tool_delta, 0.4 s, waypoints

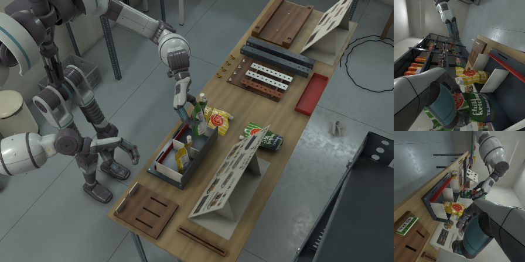R -281 1303 793, 66 52 -54, 64 -1 77, 34, tips 21 31 153, 30 85 154, 5 85 154. L -14 1291 1025, 62 71 -34, 42 6 90, 49, tips 23 -21 154, 30 -89 155, 5 -90 156. Base. Camera 1499, -1 81 59, 100 1 0

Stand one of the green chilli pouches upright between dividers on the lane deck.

R500500500500500500501t500499500i500499500m500499500 L530495542506501506485t498492499i500504499m500505499 B500500500
